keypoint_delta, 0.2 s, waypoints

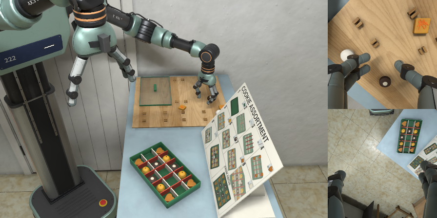R -139 362 532, 0 100 0, 74 0 67, 126, tips 0 -75 146, 12 74 147, -12 74 147. L 189 821 1101, -1 100 0, -78 0 63, 42, tips 0 30 146, 12 -29 147, -12 -29 147. Base. Camera 1741, 0 63 78, 100 0 0

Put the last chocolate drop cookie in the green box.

R500500500i500500500m500500500 L528503545501500501500499501t500500500i500500501m500500500 B500500500
